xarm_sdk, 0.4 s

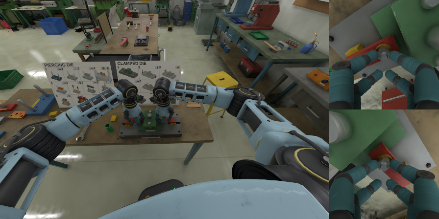R 445 -120 103, -6 -4 -100, 57 -82 0, 16, tips 18 -16 131, 19 16 131, -19 11 129, -19 -12 129. L 482 41 102, -6 5 -100, -69 -73 0, 15, tips 18 15 130, 19 -16 130, -19 -10 129, -19 10 129. Base. Camera 127 -22 624, 59 -18 -79, -28 -96 0
right.set_servo_cartesian([445.1, -120.2, 103.1, -179.9, 4.5, 34.7])
right.set_gripper_position(123)
right.move_thumb(18.4, -16.5, 131.1)
right.move_index(18.6, 15.9, 131.1)
right.move_middle(-18.6, 10.8, 129.2)
right.move_ring(-18.6, -12.0, 129.3)
left.set_servo_cartesian([481.5, 41.2, 102.3, 179.8, 4.7, -43.4])
left.set_gripper_position(115)
left.move_thumb(18.2, 15.2, 129.9)
left.move_index(18.6, -16.1, 130.0)
left.move_middle(-18.6, -9.8, 128.6)
left.move_ring(-18.6, 9.6, 128.7)
base.move(0.0, 0.0, 0.0)

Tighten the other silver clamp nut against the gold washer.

right.set_servo_cartesian([441.5, -112.2, 102.3, -179.9, 4.6, 9.1])
right.set_gripper_position(199)
right.move_thumb(18.4, -21.8, 131.1)
right.move_index(18.6, 20.6, 131.2)
right.move_middle(-18.6, 14.1, 128.9)
right.move_ring(-18.6, -15.4, 129.0)
left.set_servo_cartesian([498.9, 46.8, 102.4, 179.8, 4.8, -98.3])
left.set_gripper_position(1)
left.move_thumb(18.2, 5.6, 127.6)
left.move_index(18.6, -0.5, 124.9)
left.move_middle(-18.6, 0.8, 124.1)
left.move_ring(-18.6, -1.0, 124.3)
base.move(0.0, -0.1, 0.0)
